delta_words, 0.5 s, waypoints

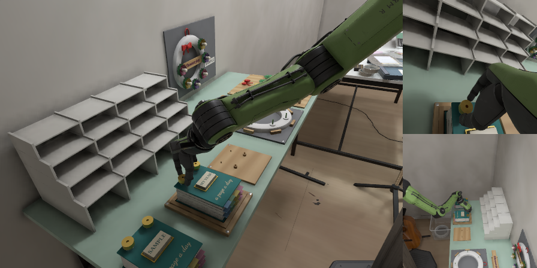R -68 437 499, -8 99 -7, -49 2 87, 16, tips 15 25 125, 15 68 125, 7 44 63, -10 43 55. Base. Camera 518, -3 53 85, 100 5 0

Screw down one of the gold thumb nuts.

R left 2 down 2 near 4 tipaway 19 ccw 52 tipright 9 open 1t500500500i500501500m500501508r500499505 B500500500
